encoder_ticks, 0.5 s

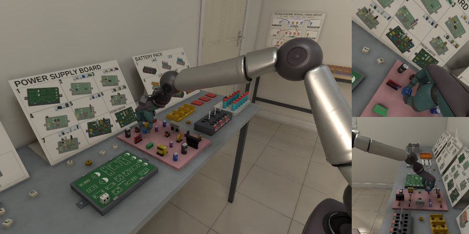R joints 13 43 28 69 -31 36 19, 732 48 838, 1 0 -100, 100 5 1, 3, tips 15 33 124, 16 59 125, 7 44 67, -10 40 59, -21 40 54. Torso joints 482. Base. Camera 182 515 1251, 58 -68 -45, -76 -65 2
2199,2537,2366,2839,1691,2453,2261,3,15,33,124,16,59,125,7,44,67,-10,40,59,-21,40,54,482,0,0,2048

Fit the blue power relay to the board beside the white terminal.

2024,2427,2280,2979,1637,2431,2482,0,16,46,121,18,49,121,7,45,63,-11,42,57,-21,41,51,482,0,0,2048
